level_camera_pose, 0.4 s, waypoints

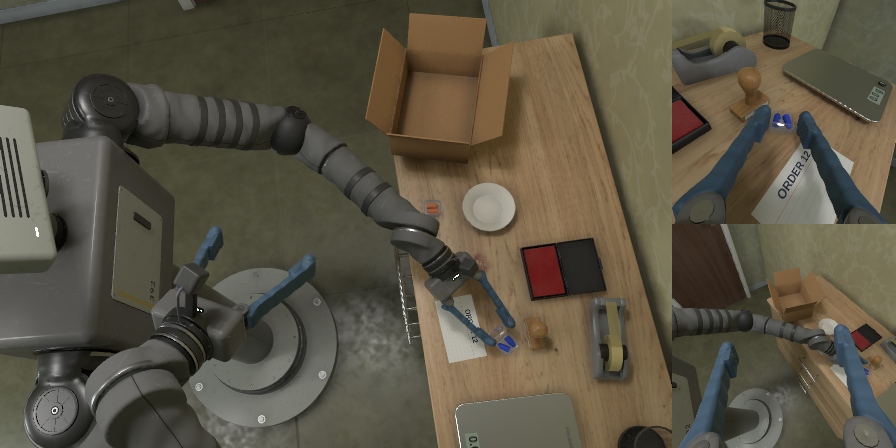R -203 734 210, 33 57 75, 93 -9 -34, 124. L 148 1196 171, 60 41 -69, -75 0 -66, 35. Camera 1239, -13 94 32, 99 14 0
R449683303533557575593491466124 L537799293560541431425500434035

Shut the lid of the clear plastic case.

L537798295553564445428500431031
